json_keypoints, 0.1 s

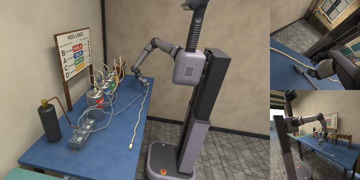R 336 -299 72, -7 -7 -99, -93 36 4, 19, tips 13 23 105, 20 55 105, 5 55 106, -8 34 55. Base. Camera 240 961 726, 13 -87 -48, -98 -17 5
{"arm": {"points": [344.6, -290.1, 191.9, 354.3, -305.7, 71.7, 317.6, -291.5, 73.3], "thumb": [12.6, 23.5, 104.7], "index": [20.0, 55.4, 105.2], "middle": [5.4, 55.5, 105.7], "ring": [-8.2, 33.7, 55.4]}, "base": [0.0, 0.0, 0.000]}

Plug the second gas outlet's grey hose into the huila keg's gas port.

{"arm": {"points": [345.0, -290.8, 168.1, 354.9, -306.2, 47.9, 317.9, -292.6, 49.6], "thumb": [12.7, 23.8, 105.0], "index": [20.0, 55.6, 105.2], "middle": [5.4, 55.7, 105.8], "ring": [-8.2, 33.4, 55.2]}}
